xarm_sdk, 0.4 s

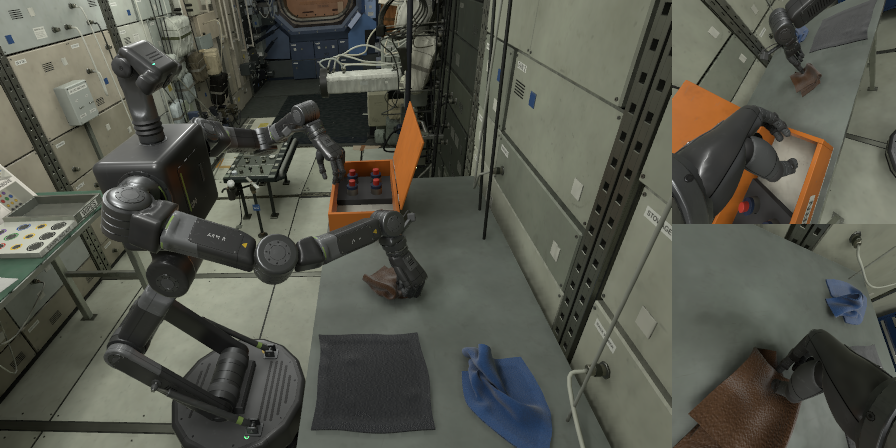R 633 -94 23, -18 14 -97, 76 -61 -23, 6, tips 15 27 125, 17 53 126, 6 44 74, -9 40 66, -21 39 60. L 413 252 211, 0 0 -100, -75 66 0, 36, tips 15 -22 124, 24 -72 125, 6 -72 125, -10 -40 66, -21 -39 60. Base. Camera 531 -920 797, -8 83 -55, 100 5 -7
right.set_servo_cartesian([632.6, -94.2, 23.0, -166.8, -0.2, 51.4])
right.set_gripper_position(58)
right.move_thumb(15.1, 26.7, 124.8)
right.move_index(16.8, 52.5, 126.0)
right.move_middle(6.3, 43.9, 74.4)
right.move_ring(-9.4, 39.9, 66.2)
right.move_little(-21.1, 39.2, 59.8)
left.set_servo_cartesian([412.6, 251.5, 211.1, -179.7, 0.1, -131.2])
left.set_gripper_position(318)
left.move_thumb(14.9, -21.5, 124.4)
left.move_index(23.7, -72.3, 125.4)
left.move_middle(6.4, -72.4, 125.4)
left.move_ring(-10.0, -40.0, 65.9)
left.move_little(-21.5, -38.8, 60.0)
base.move(0.0, 0.0, 0.0)

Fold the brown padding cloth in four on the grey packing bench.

right.set_servo_cartesian([632.4, -94.5, 20.5, -166.9, 0.0, 51.4])
right.set_gripper_position(0)
right.move_thumb(16.3, 41.8, 121.4)
right.move_index(18.9, 39.9, 121.4)
right.move_middle(6.3, 43.9, 71.4)
right.move_ring(-9.4, 39.9, 63.2)
right.move_little(-21.1, 39.2, 56.8)
left.set_servo_cartesian([412.8, 251.7, 210.9, -179.7, 0.1, -131.2])
left.move_thumb(14.8, -21.4, 124.5)
left.move_index(23.7, -71.9, 125.5)
left.move_middle(6.3, -72.3, 125.0)
left.move_ring(-10.2, -40.2, 65.5)
left.move_little(-21.2, -39.2, 59.6)
base.move(-0.1, 0.1, 0.0)
